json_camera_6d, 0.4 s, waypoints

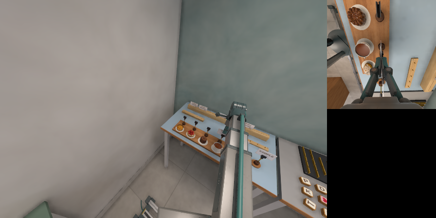R 464 170 822, 0 78 62, 62 -49 61, 0. Base. Camera 795, 0 -78 -62
{"arm": {"position": [0.464, 0.170, 0.822], "rotation": [-0.784, -0.388, 0.485, 0.621, -0.486, 0.615], "gripper": 0.000}, "base": [0.000, 0.000, 0.000]}

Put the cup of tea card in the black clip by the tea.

{"arm": {"position": [0.464, 0.169, 0.821], "rotation": [-0.784, -0.387, 0.485, 0.621, -0.485, 0.616], "gripper": 0.000}, "base": [0.000, 0.000, 0.000]}
